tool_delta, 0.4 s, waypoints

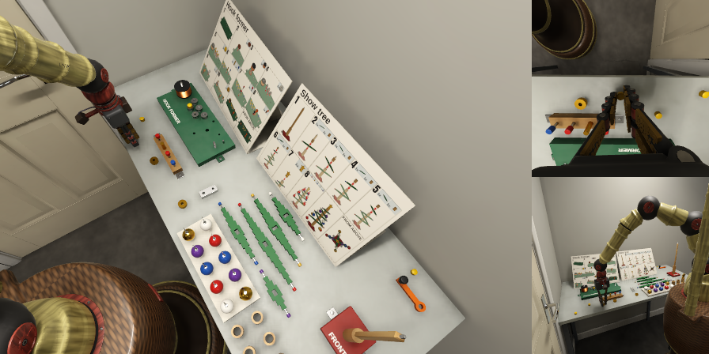R -432 836 567, 1 100 0, -58 1 81, 14. Base. Camera 877, 1 89 46, 100 -1 0

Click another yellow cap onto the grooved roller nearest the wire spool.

R439509457500500549486 B500499500
